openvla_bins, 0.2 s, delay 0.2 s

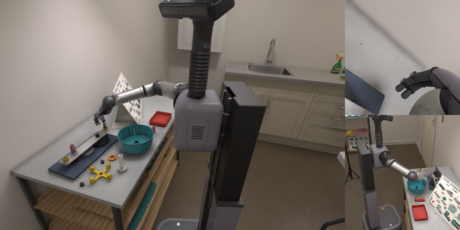R -437 61 1152, -3 88 47, -82 -29 49, 40, tips 6 14 104, 20 67 106, 5 66 105, -8 34 55. Base. Camera 688, 3 -88 -47

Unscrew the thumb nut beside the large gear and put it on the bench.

143 130 126 128 128 128 135 130 126 128 128 128 128 128 128 128 128 128 128 128 128 128
